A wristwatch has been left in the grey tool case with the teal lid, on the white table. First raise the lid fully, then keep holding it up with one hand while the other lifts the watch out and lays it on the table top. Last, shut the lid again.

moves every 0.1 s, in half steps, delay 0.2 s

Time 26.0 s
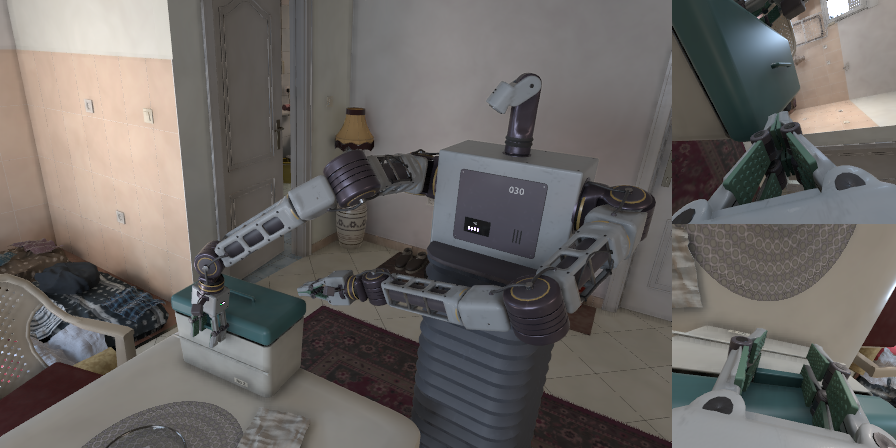C522 R420685516486599509414484549055e513572503 L484663541418531549473405516000e599618443

L498512502
L495524505
L495532505500498500500
L495534505500496502500
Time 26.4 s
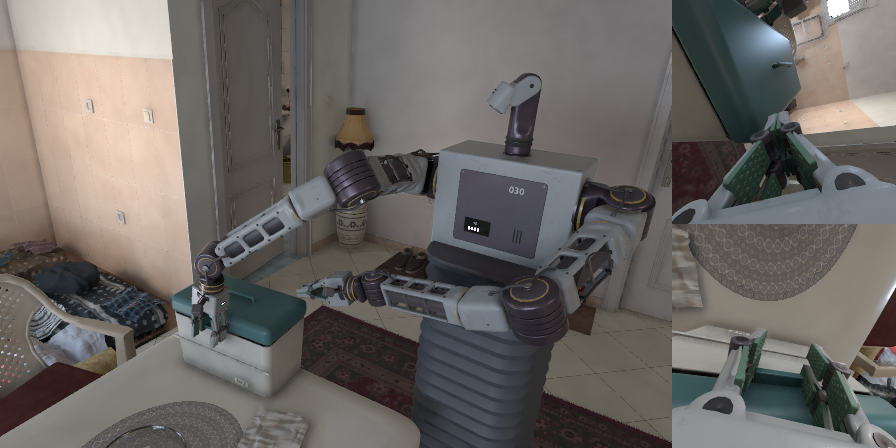C522 R420685516486599510414484549055e513572503 L483666541418531549473405516000e599620445

L493532507
R510502499 L495532505500498500500
R510498499496506500500 L495532505
R508494499494506501500 L494532503
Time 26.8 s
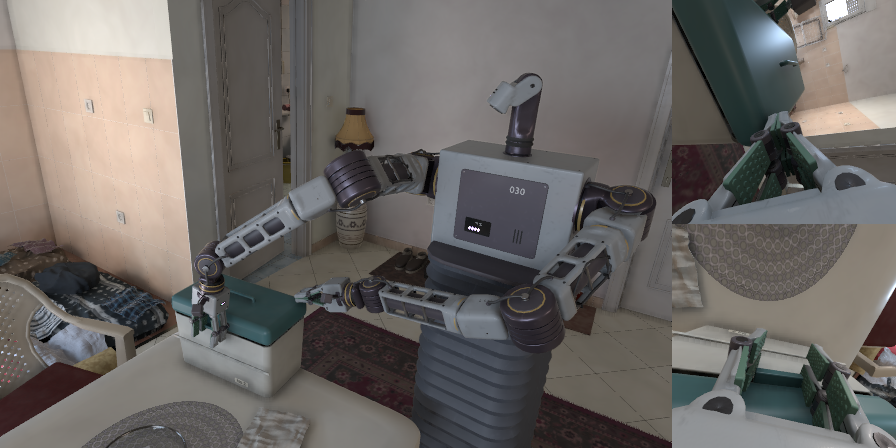C522 R420685516486599509414483549055e512573503 L482669542417529547475404515000e600626448

R508486499492506501500
R508478499490506503500
R508476499488506503500
R506476499
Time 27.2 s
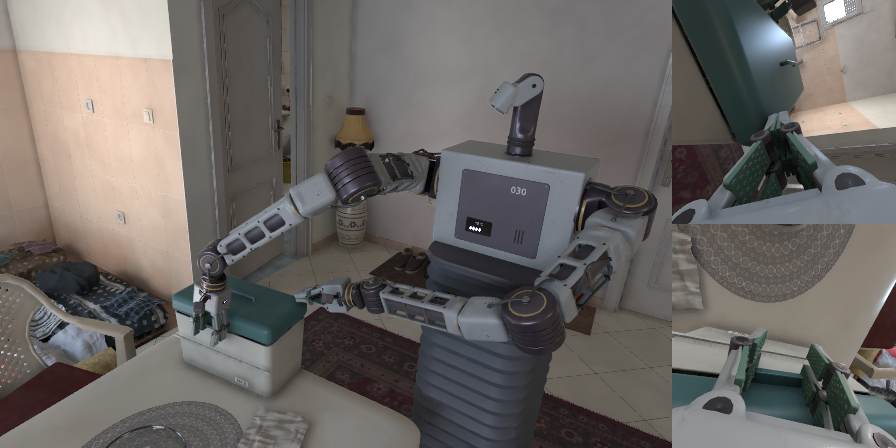C522 R421684517484599505414483549055e512569504 L482669543417529548475404515000e601627448

R506482501496508499500
hold
L489534495499498494500
hold
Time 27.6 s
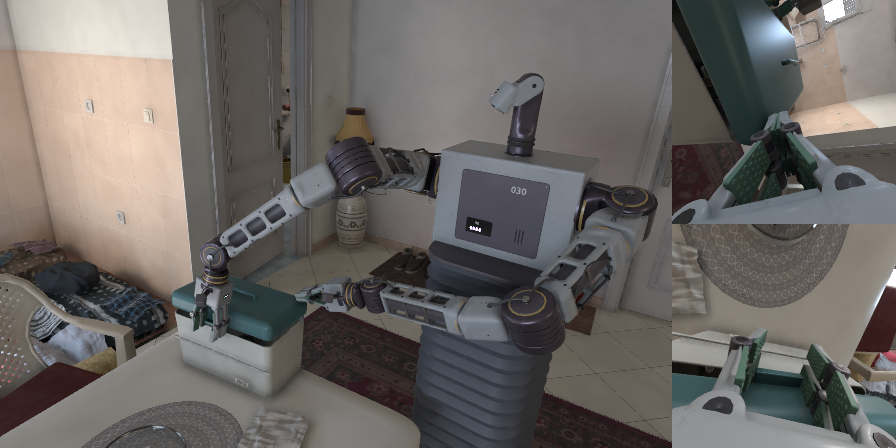C522 R421681516482598501415484549055e512566505 L482669543417529547476404515000e601627448

L491530495
L501518492499500494500
L514504486499502494540
L544492468499502494540
L570486451500500498540
R510492499496502500500 L555494443497496510540
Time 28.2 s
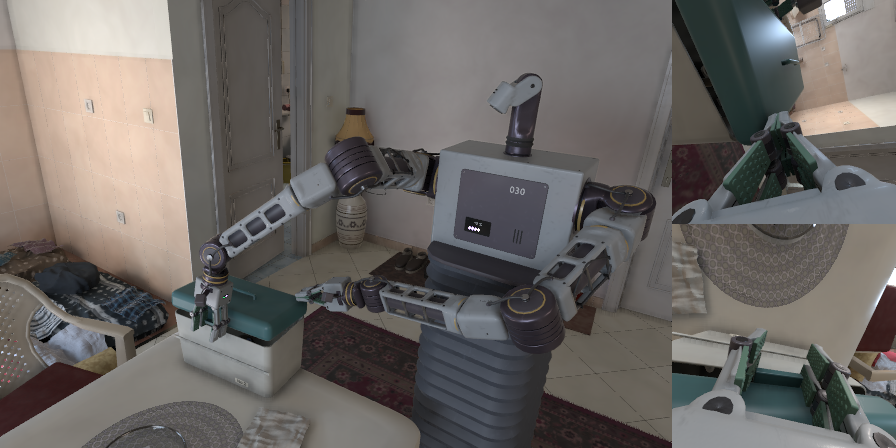C522 R421681517483598502415484551055e513566504 L484668542418530548475405516002e602624444

R512488497494500501500 L522504447495492525540
R514488498494498501500e506494497 L502512451492488529531
R514488498494496501500e511498493 L493514459491488527500
R518488498494494501500e509494495 L486510466493490525500
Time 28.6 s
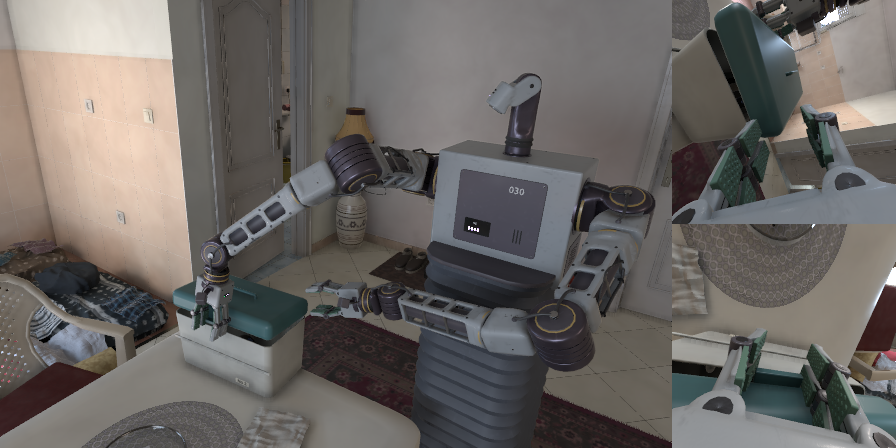C522 R421679516481598499415484550055e514563505 L491668529412521543486403519078e616636439

R516486498494492503500 L482510472495490525500e540574549
R516484498494492503500 L483510474495490523500
R516482498494492503500 L487510477494492519500
R518482500494488503500 L490508481496494517500
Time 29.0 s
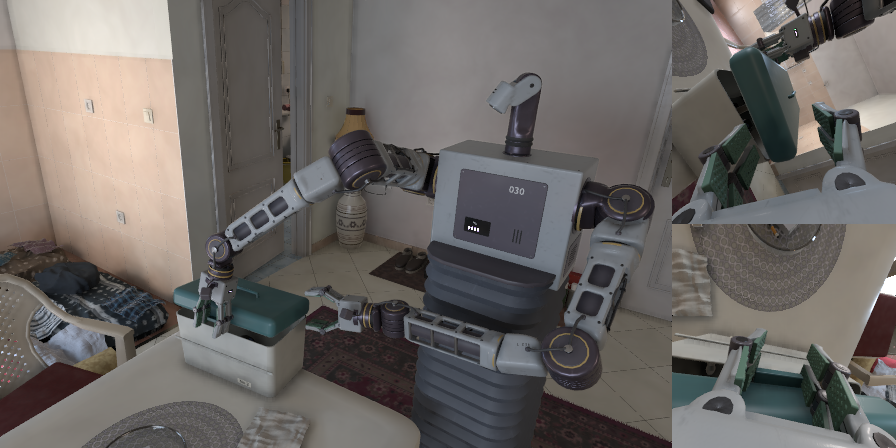C522 R423677516479598495414484548055e515559505 L488670523407509537500403522080e626652449

R520482500492486503500e506482503 L494506485496494513500
R518476502490486503500e508486501 L499508490
R520476500490482503500e507480505 L501502494499498504500
R518478500492484503500
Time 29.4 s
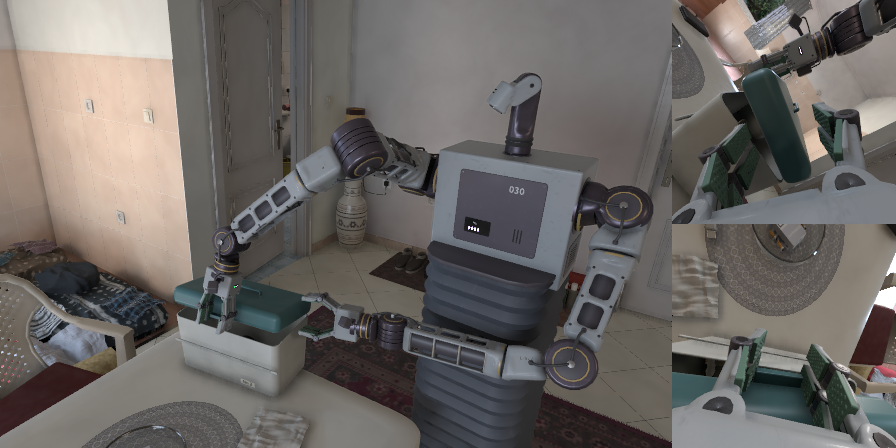C522 R426673515476596486411484543055e517554506 L485672520405501533508404526080e632662461

R514482500494486501500
hold
hold
hold
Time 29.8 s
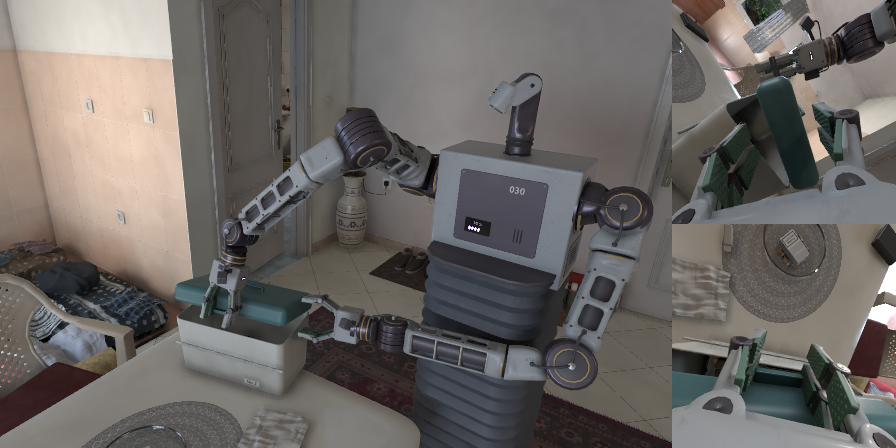C522 R429670515475595479409485539055e517550508 L485672519405500532509404526080e634664463

L502502502
Le486486482
hold
L502500500500500500500e480474466
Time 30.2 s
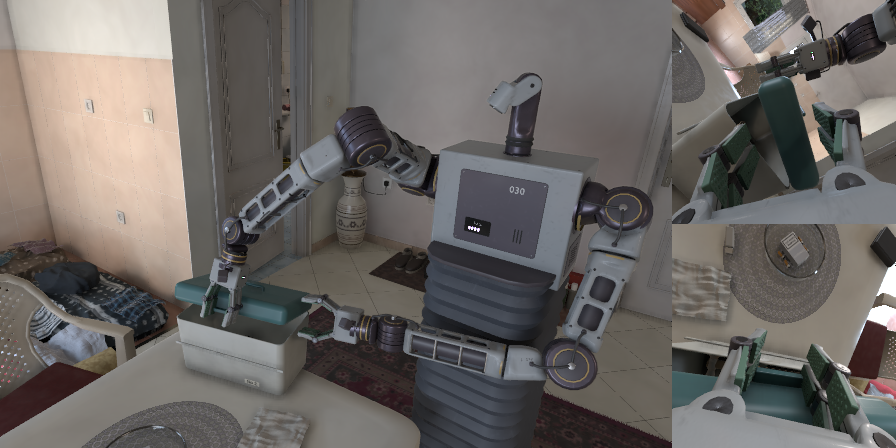C522 R429670515475595480409485539055e518550508 L485672520405500532509404526080e633663462

Le477472465
Le475470465
Le478472468
Le476468469
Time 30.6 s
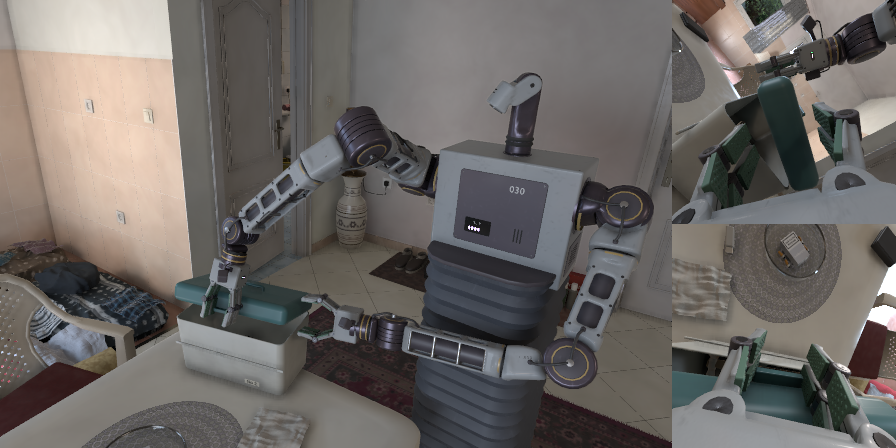C522 R429670515476595480409485539055e518550508 L485672520405500532509404526080e629658456

Le476468469
L498502500e475470477
L486502504e471480496
L471498508
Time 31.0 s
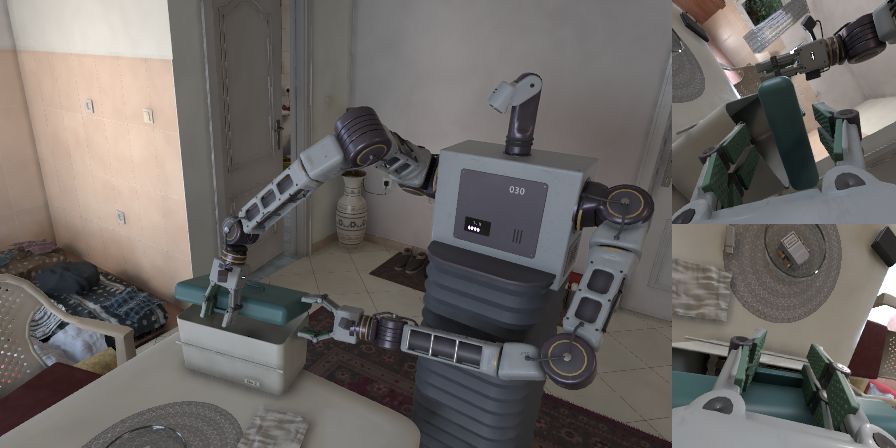C522 R429670515476595480409485539055e518550508 L485672519405500532509404526080e625653451

L457500509
L453498510
L459500509
L469500508500502500460
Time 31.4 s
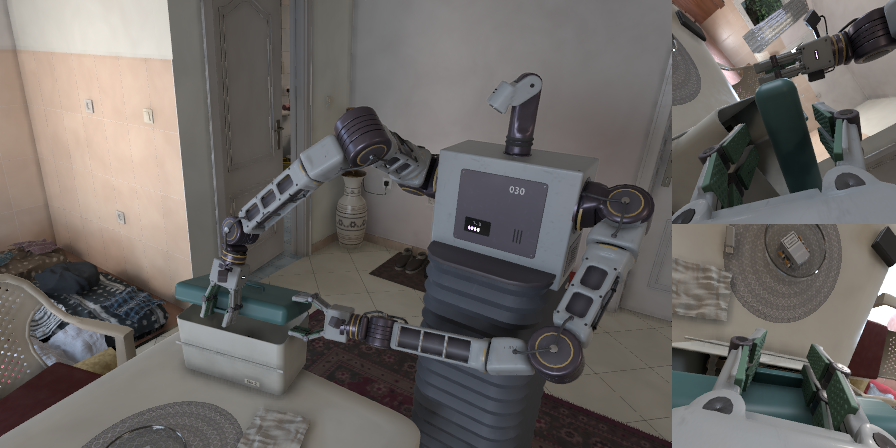C522 R429670515476595480409485539055e518550508 L475672522405500533509404526080e618651455

L484500504500500500460
L498500500500500500460
L504500500500500500460
L502508498500500498460
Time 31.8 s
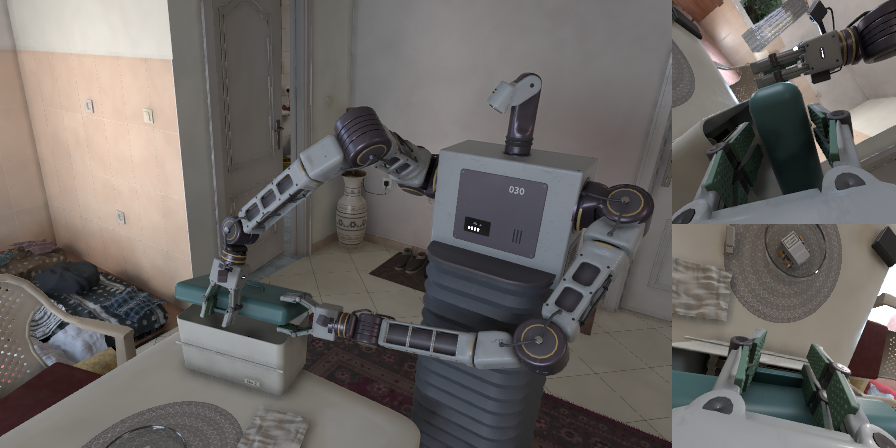C522 R429670515476595480409485539055e518550508 L472671522406499533510404526055e614650458

L502508498500500498490
R504498501500494500523 L502508498498500498490
L502508498498500498490
hold
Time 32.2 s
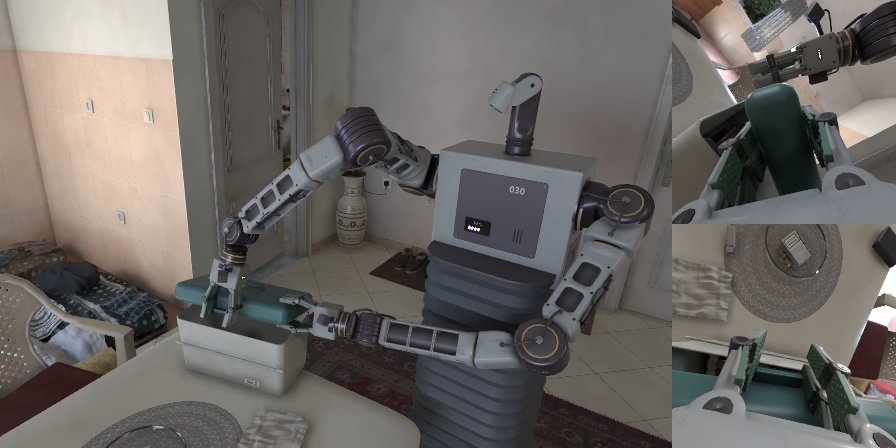C522 R429670515476595480409485538056e517550508 L472671522406499533510404525053e614650458

hold
hold
hold
R501498496
R496490484
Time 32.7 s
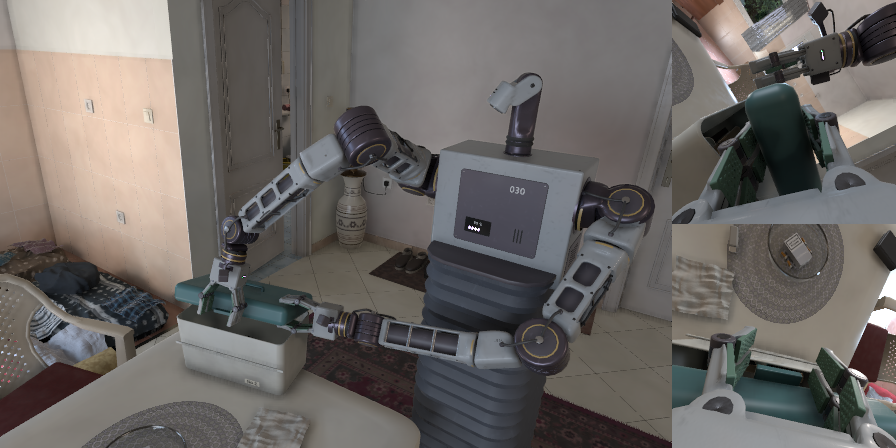C522 R429669515476595479408485536078e517550509 L472671522406500533509403524053e614650458

R492482471502500500500 L502504502494500501500
R492480465 L504496503488500503500
R492482469502500500500 L505488509479500507500
R496488484 L508478517471500510500
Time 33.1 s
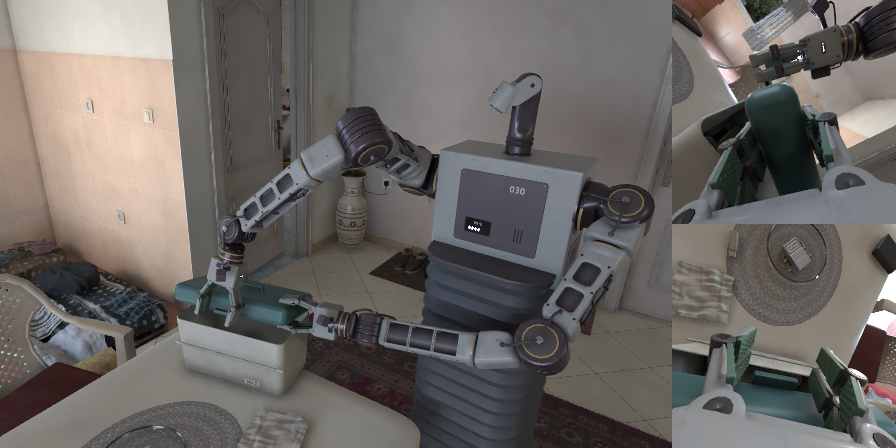C522 R427667511477595480408485536078e519550507 L472671522406500533509404525053e614650458

L511472523465500512500
L511472527461500513500
L512474529461500513500
L512478531461500513500
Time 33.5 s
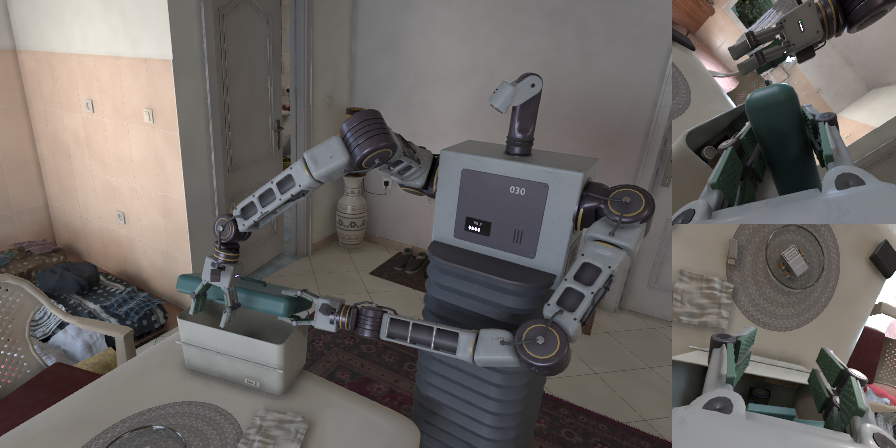C522 R426665508477595481408485536078e520551506 L473665526406500533515410542054e612646455

L512480533461500513500
L512484535461502513500
R502502504500504500482 L513486537461502511500
R503506510500514496500 L513490539461502511500
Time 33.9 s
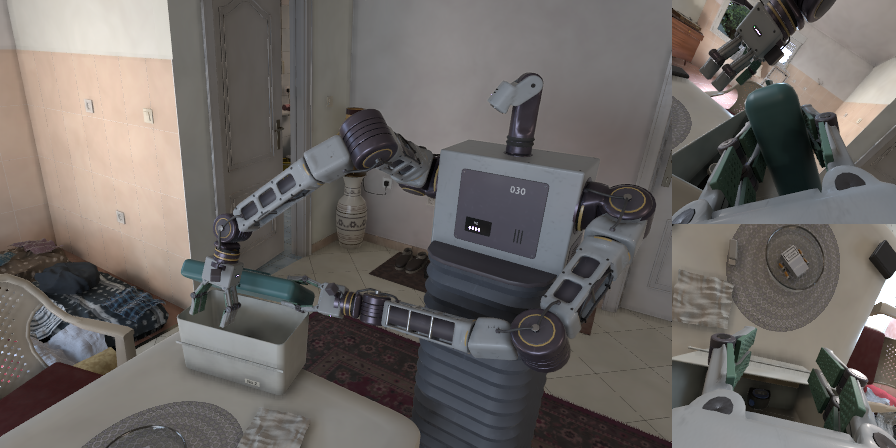C522 R426665508477595481408485536078e520551506 L476658532405499532522426564054e607639452

R506510517499530492500 L513492539461502511500
R510514529499548490500 L513496541461502511500
R513518539498562486500 L513500541461502511500
R513520543498570484500 L511504541461502509500
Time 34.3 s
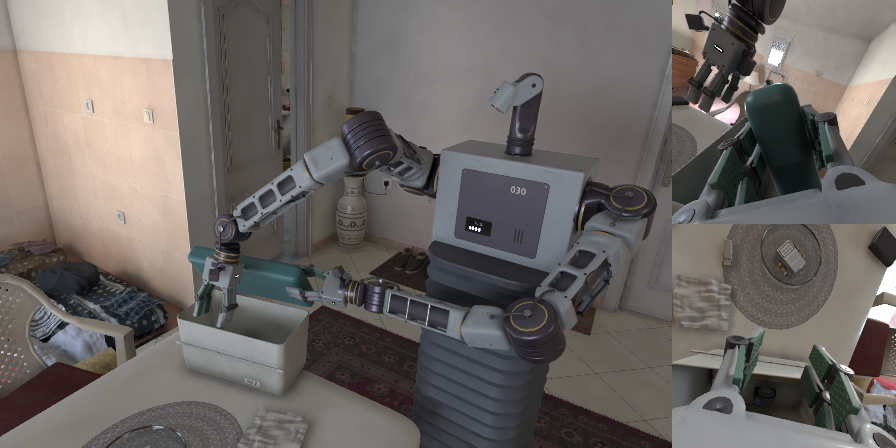C522 R427667511478596485417490555060e521553504 L479654540405498532528446580053e602632451

R515522542498572484500 L511508541463500509500e467458510
R515522542500574484500 L511512541463500509500
R513522543500574482500 L509514539465500506500
R511522543498574484500 L506518532470500504500e482484516
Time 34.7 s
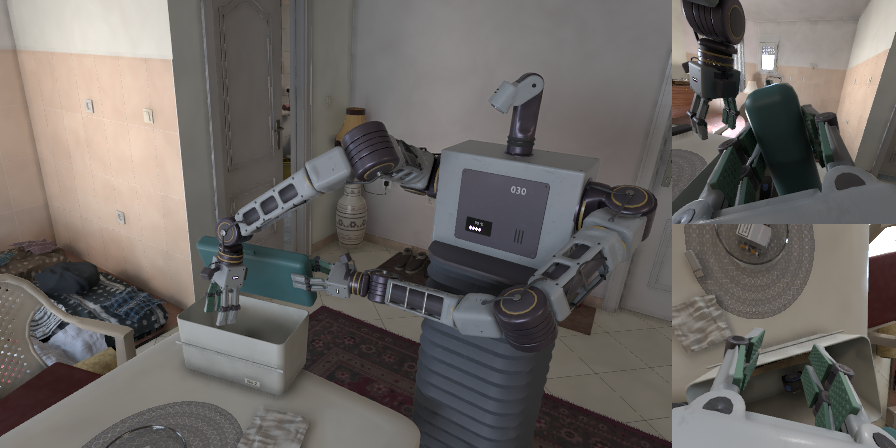C522 R430671520484598494455498589060e521559502 L482652548406498533532470590053e596626454

R513524543498574484500 L503518522480500500500e491496511
R513522541498572484500 L497518510490500497500
R513520537498564484500
R510514531499550488500
